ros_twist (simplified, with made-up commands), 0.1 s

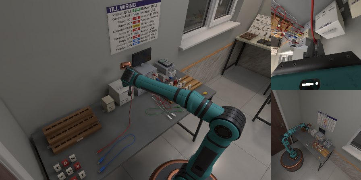R 634 179 1057, 59 -29 -75, 26 95 -16, 10. Camera -261 519 1807, 71 -29 -64, -38 -93 0

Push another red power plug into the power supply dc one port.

twist: {linear: {x: 0.077, y: -0.191, z: -0.171}, angular: {x: -0.20, y: 0.03, z: 0.63}}
gripper: {position: 0.000}
